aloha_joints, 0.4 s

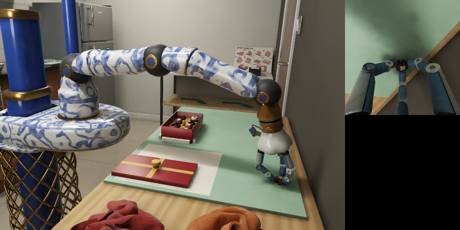R joints 10 75 0 33 10 59 -23, 768 -85 33, 26 11 -96, 95 14 27, 27, tips 0 -22 147, 18 11 147, -18 11 147. Torso joints 507. Base. Camera 673 -863 424, -27 92 -29, 96 29 2
[0.172, 1.310, -0.001, 0.570, 0.180, 1.031, -0.405, 0.19, 0.000, -0.022, 0.147, 0.018, 0.011, 0.147, -0.018, 0.011, 0.147, 0.507, 0.000, 0.000, 0.000]

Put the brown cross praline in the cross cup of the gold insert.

[0.172, 1.311, -0.001, 0.569, 0.180, 1.031, -0.405, 0.05, 0.000, -0.019, 0.147, 0.012, 0.007, 0.147, -0.015, 0.009, 0.146, 0.507, 0.000, 0.000, 0.000]
